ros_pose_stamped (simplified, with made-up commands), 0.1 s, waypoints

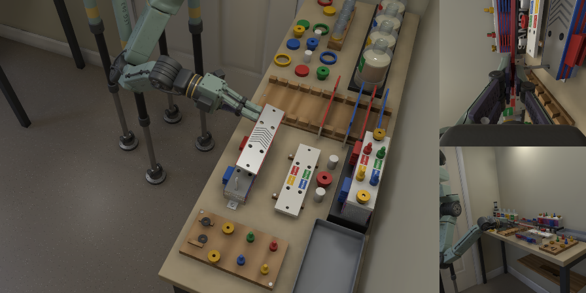R 672 -117 109, 87 43 -22, -20 -10 -98, 4. Base. Camera 1169 -644 889, -48 40 -78, 65 76 -1
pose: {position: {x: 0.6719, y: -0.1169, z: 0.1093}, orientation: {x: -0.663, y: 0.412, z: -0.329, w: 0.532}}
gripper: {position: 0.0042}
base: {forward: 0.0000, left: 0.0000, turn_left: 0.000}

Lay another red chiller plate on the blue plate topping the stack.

pose: {position: {x: 0.6730, y: -0.1477, z: 0.1000}, orientation: {x: -0.611, y: 0.382, z: -0.367, w: 0.588}}
gripper: {position: 0.0001}
base: {forward: 0.0000, left: 0.0003, turn_left: 0.000}
